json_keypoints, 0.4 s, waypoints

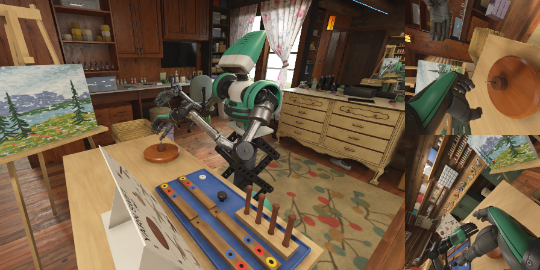R 482 -136 288, 2 100 -3, 98 -3 -21, 96, tips 15 -12 123, 21 106 124, 4 106 125, -13 107 122, -28 104 102. L 571 66 141, 57 -2 -82, -14 98 -12, 51, tips 15 -15 124, 21 -81 126, 4 -80 125, -12 -82 122, -27 -83 109. Base. Camera 707 1015 536, -34 -86 -39, -93 37 1
{"right": {"points": [479.5, -255.6, 291.9, 425.8, -133.9, 300.2, 539.2, -137.5, 276.0], "thumb": [14.9, -12.0, 123.1], "index": [21.1, 105.6, 124.2], "middle": [3.9, 106.3, 125.3], "ring": [-12.6, 106.7, 121.6], "little": [-28.1, 104.4, 102.2]}, "left": {"points": [502.5, 68.3, 239.5, 566.2, 100.8, 136.8, 575.9, 31.3, 145.2], "thumb": [15.3, -15.0, 124.2], "index": [21.2, -80.8, 125.6], "middle": [3.8, -80.5, 125.2], "ring": [-12.4, -82.1, 121.7], "little": [-27.4, -83.5, 109.2]}, "base": [0.0, 0.0, 0.000]}

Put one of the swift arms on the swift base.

{"right": {"points": [479.4, -255.2, 291.6, 425.7, -133.5, 299.9, 539.1, -137.1, 275.6]}, "left": {"points": [514.6, 175.3, 278.8, 563.3, 209.6, 168.2, 597.5, 146.8, 188.8], "thumb": [15.3, -12.4, 124.1], "index": [21.5, -81.7, 125.4], "middle": [3.8, -81.5, 125.9], "ring": [-12.5, -81.5, 121.7]}, "base": [0.0, -0.1, 0.000]}
